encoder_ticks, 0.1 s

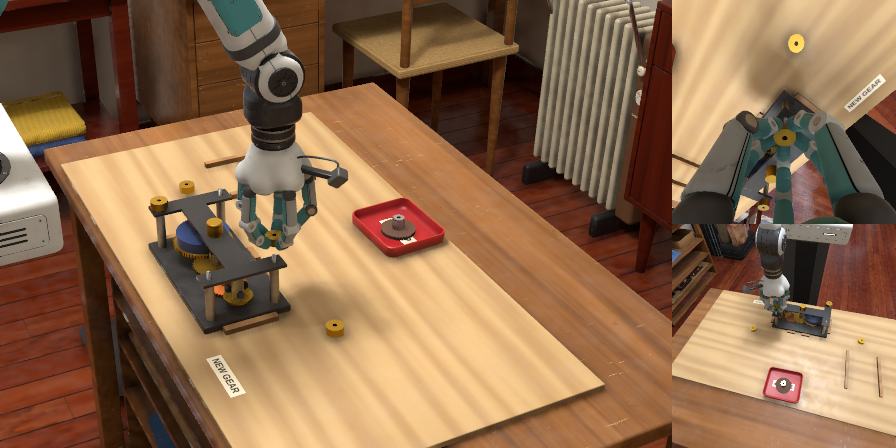R joints 3 27 125 0 28 -166, 477 -22 895, 0 0 -100, -96 29 0, 19, tips 0 -16 146, 17 -6 146, 10 15 146, -11 14 146, -16 -5 146. Torso joints 724. Base. Camera -70 -1248 1748, 39 75 -53, 89 -46 1
2082,2357,3473,2045,2363,158,19,0,-16,146,17,-6,146,10,15,146,-11,14,146,-16,-5,146,724,0,0,2048

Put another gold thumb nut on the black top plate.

2085,2361,3476,2054,2356,111,4,0,5,131,-11,5,125,-8,-10,124,10,-12,123,15,2,123,724,0,0,2048
